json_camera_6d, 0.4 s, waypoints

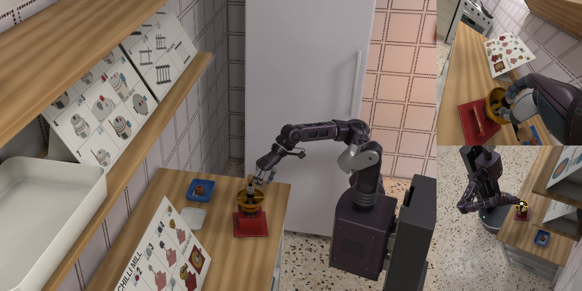R 170 136 1818, -14 89 43, -81 15 -57, 25, tips 13 24 103, 19 60 105, 5 63 104, -8 34 54, -18 32 49. Base. Camera 1281, -3 -85 -53
{"arm": {"position": [0.170, 0.136, 1.818], "rotation": [0.575, 0.428, -0.697, -0.807, 0.153, -0.571], "gripper": 0.025, "thumb": [0.013, 0.024, 0.103], "index": [0.019, 0.060, 0.105], "middle": [0.005, 0.063, 0.104], "ring": [-0.008, 0.034, 0.054], "little": [-0.018, 0.032, 0.049]}, "base": [0.000, 0.000, 0.000]}

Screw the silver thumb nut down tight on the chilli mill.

{"arm": {"position": [0.136, 0.133, 1.810], "rotation": [0.872, 0.252, -0.419, -0.488, 0.413, -0.769], "gripper": 0.038, "thumb": [0.013, 0.014, 0.104], "index": [0.020, 0.064, 0.105], "middle": [0.005, 0.065, 0.105], "ring": [-0.008, 0.034, 0.056], "little": [-0.018, 0.032, 0.050]}, "base": [0.000, 0.000, 0.000]}
